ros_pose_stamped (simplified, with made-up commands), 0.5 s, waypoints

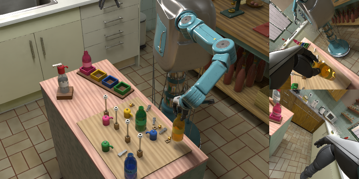R 357 -426 1125, 0 0 -100, 100 0 0, 96, tips 15 -12 123, 21 106 124, 4 106 125. L 197 625 1075, -1 1 -100, -20 98 1, 18, tips 15 -31 124, 24 -64 126, 6 -64 125. Base. Camera 609 1622 2098, -16 -76 -63, -98 20 0
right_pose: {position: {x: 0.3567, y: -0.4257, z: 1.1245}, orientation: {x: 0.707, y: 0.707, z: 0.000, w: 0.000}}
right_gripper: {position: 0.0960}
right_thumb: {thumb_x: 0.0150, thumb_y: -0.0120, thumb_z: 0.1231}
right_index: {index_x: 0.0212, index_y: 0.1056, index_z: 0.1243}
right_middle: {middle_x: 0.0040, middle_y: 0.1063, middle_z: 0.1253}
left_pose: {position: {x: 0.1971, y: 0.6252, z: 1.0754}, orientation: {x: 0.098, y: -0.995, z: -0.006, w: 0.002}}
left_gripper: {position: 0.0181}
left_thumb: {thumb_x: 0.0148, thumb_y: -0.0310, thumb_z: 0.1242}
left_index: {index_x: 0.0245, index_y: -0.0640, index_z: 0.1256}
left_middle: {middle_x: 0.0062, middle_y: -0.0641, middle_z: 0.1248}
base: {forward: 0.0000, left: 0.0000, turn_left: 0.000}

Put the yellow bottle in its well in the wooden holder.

right_pose: {position: {x: 0.3565, y: -0.4262, z: 1.1245}, orientation: {x: 0.707, y: 0.707, z: 0.000, w: 0.000}}
left_pose: {position: {x: 0.2251, y: 0.4999, z: 1.0820}, orientation: {x: 0.089, y: -0.996, z: -0.002, w: 0.003}}
left_gripper: {position: 0.0034}
left_thumb: {thumb_x: 0.0158, thumb_y: -0.0391, thumb_z: 0.1221}
left_index: {index_x: 0.0235, index_y: -0.0593, index_z: 0.1238}
left_middle: {middle_x: 0.0061, middle_y: -0.0605, middle_z: 0.1232}
base: {forward: -0.0003, left: -0.0007, turn_left: -0.001}
